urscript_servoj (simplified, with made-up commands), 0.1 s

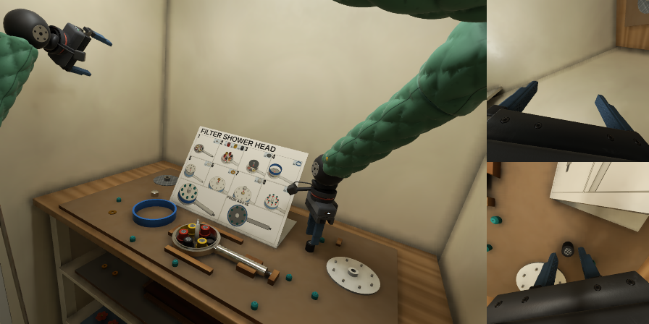R joints 68 96 -111 103 -100 48 -81, 416 -761 63, 0 0 -100, 100 3 0, 40. L joints 14 -5 -29 136 -11 -73 65, 665 -44 473, 93 -31 -22, 0 58 -82, 110. Torso joints 922. Base. Camera -244 -488 486, 95 -6 -32, -2 -99 12
right: servoj([1.1884, 1.6742, -1.9413, 1.8007, -1.7404, 0.8300, -1.4114])
right: rq_move(163)
left: servoj([0.2365, -0.0851, -0.5029, 2.3705, -0.1837, -1.2762, 1.1309])
left: rq_move(0)
set_torso([0.922])
set_base([0.000, 0.000, 0.0000])

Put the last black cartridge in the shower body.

right: servoj([1.1831, 1.6670, -1.9450, 1.7930, -1.7397, 0.8206, -1.4111])
